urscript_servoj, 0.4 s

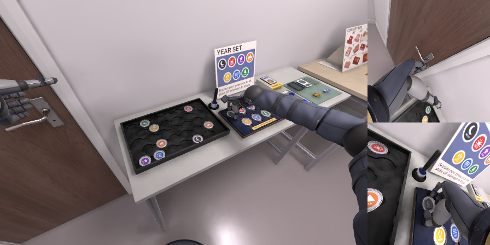R joints 72 48 -83 80 54 -52 44, 670 -304 897, 0 0 -100, 100 -3 0, 26, tips 16 19 107, 17 74 108, 7 45 63, -10 43 56, -22 42 51. L joints 80 74 -52 141 -128 103 -8, 483 321 1213, 89 -26 -37, -10 -91 40, 96, tips 15 12 123, 21 -106 124, 4 -106 125, -13 -107 122, -28 -104 102. Torso joints 712. Camera 130 -8 1424, 69 -7 -72, -10 -99 0
servoj([1.2589, 0.8458, -1.4542, 1.3969, 0.9470, -0.9043, 0.7632]) # right
rq_move(187) # right
set_thumb([0.016, 0.019, 0.107]) # right
set_index([0.017, 0.074, 0.108]) # right
set_middle([0.007, 0.045, 0.063]) # right
set_ring([-0.010, 0.043, 0.056]) # right
set_little([-0.022, 0.042, 0.051]) # right
servoj([1.3905, 1.2967, -0.9033, 2.4684, -2.2427, 1.7989, -0.1416]) # left
rq_move(0) # left
set_thumb([0.015, 0.012, 0.123]) # left
set_index([0.021, -0.106, 0.124]) # left
set_middle([0.004, -0.106, 0.125]) # left
set_ring([-0.013, -0.107, 0.122]) # left
set_little([-0.028, -0.104, 0.102]) # left
set_torso([0.712])

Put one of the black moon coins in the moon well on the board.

set_thumb([0.015, 0.018, 0.107]) # right
set_index([0.017, 0.075, 0.108]) # right
set_ring([-0.011, 0.043, 0.056]) # right
set_little([-0.021, 0.042, 0.051]) # right
